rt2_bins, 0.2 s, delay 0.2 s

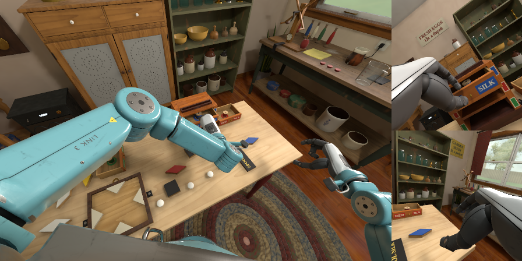R 452 -309 202, 51 43 -74, 85 -35 38, 41, tips 15 8 124, 15 85 125, 6 43 74. L 548 38 184, 62 23 -75, -59 -49 -64, 10, tips 15 -29 125, 15 -64 125, 6 -45 71. Base. Camera 121 12 652, 64 10 -76, 15 -99 0

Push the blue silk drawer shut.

0 128 128 128 128 128 128 145 128 128 128 128 128 128 128 128 128 138 135 122 136 129 131 228 128 128 128 128 128 128 128 128 129 128 128 128
